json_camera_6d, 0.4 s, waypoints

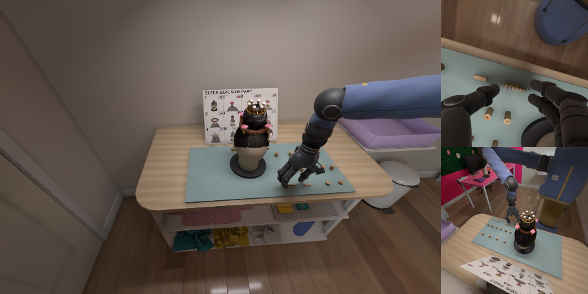R 308 141 734, -3 75 66, -96 17 -23, 56, tips 0 -40 177, 15 38 178, -15 38 178. Base. Camera 660, 0 -75 -66
{"arm": {"position": [0.308, 0.141, 0.734], "rotation": [0.287, 0.642, -0.711, -0.958, 0.171, -0.231], "gripper": 0.056, "thumb": [0.000, -0.040, 0.177], "index": [0.015, 0.038, 0.178], "middle": [-0.015, 0.038, 0.178]}, "base": [0.000, 0.000, 0.000]}

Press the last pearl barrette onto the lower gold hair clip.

{"arm": {"position": [0.307, 0.145, 0.736], "rotation": [0.281, 0.641, -0.714, -0.960, 0.174, -0.221], "gripper": 0.055, "thumb": [0.000, -0.040, 0.176], "index": [0.015, 0.039, 0.178], "middle": [-0.015, 0.037, 0.178]}, "base": [0.000, 0.000, 0.000]}
